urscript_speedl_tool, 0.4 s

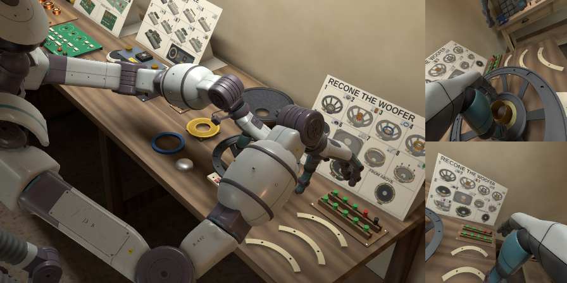R 319 942 1082, 0 100 0, 94 0 35, 119, tips 21 -14 152, 30 130 154, 6 130 155. L 167 1086 1328, -1 100 0, -95 -1 30, 67, tips 22 -14 153, 30 -102 155, 6 -102 154. Base. Camera 1172, 2 60 80, 100 -3 0

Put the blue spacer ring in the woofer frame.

speedl(in_tool([0.000, 0.000, 0.000, 0.00, 0.00, 0.00]), a=5) # right
rq_move(0) # right
set_thumb([0.000, 0.000, 0.000]) # right
set_index([0.000, 0.000, 0.000]) # right
set_middle([0.000, 0.000, 0.000]) # right
speedl(in_tool([-0.006, 0.017, -0.145, 0.00, 0.00, 0.00]), a=5) # left
rq_move(47) # left
set_thumb([0.000, 0.033, 0.000]) # left
set_index([0.000, -0.037, 0.000]) # left
set_middle([0.000, -0.034, 0.000]) # left
set_base([0.000, 0.000, 0.000])
